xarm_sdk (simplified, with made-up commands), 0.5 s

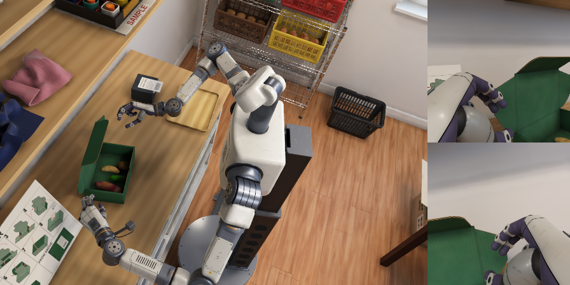R 552 -188 1052, 60 63 -49, 79 -38 47, 30, tips 15 25 124, 23 69 125, 6 69 125, -10 40 66, -22 39 60. L 572 195 1029, 22 -81 -54, -75 21 -63, 30, tips 15 -24 124, 23 -69 126, 6 -70 126, -10 -40 66, -21 -39 59. Base. Camera 275 860 2366, -7 -61 -79, -98 -9 15
right.set_servo_cartesian([552.1, -187.8, 1051.6, 136.0, -46.8, 99.5])
right.set_gripper_position(264)
right.move_thumb(15.2, 24.6, 124.1)
right.move_index(23.5, 69.2, 125.4)
right.move_middle(5.8, 69.5, 125.4)
right.move_ring(-9.7, 39.9, 65.9)
right.move_little(-21.7, 39.3, 59.8)
left.set_servo_cartesian([571.9, 194.6, 1029.3, -130.8, -34.3, -138.9])
left.set_gripper_position(267)
left.move_thumb(15.0, -24.2, 124.5)
left.move_index(23.4, -68.9, 125.8)
left.move_middle(6.2, -69.8, 125.5)
left.move_ring(-9.7, -40.2, 66.0)
left.move_little(-21.5, -39.2, 59.3)
base.move(0.0, 0.0, 0.0)

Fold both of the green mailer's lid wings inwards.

right.set_servo_cartesian([569.6, -227.1, 1047.5, 184.1, -68.5, 51.9])
right.set_gripper_position(262)
right.move_thumb(15.1, 25.0, 123.9)
right.move_index(23.4, 69.1, 125.4)
right.move_middle(6.1, 70.2, 125.0)
right.move_ring(-9.7, 39.8, 65.9)
right.move_little(-21.6, 39.3, 59.9)
left.set_servo_cartesian([599.4, 198.2, 1031.2, -138.1, -61.7, -115.6])
left.move_thumb(15.1, -24.2, 124.5)
left.move_index(23.5, -68.5, 125.9)
left.move_middle(6.1, -70.2, 125.8)
left.move_ring(-9.7, -40.3, 66.1)
left.move_little(-21.3, -39.3, 59.6)
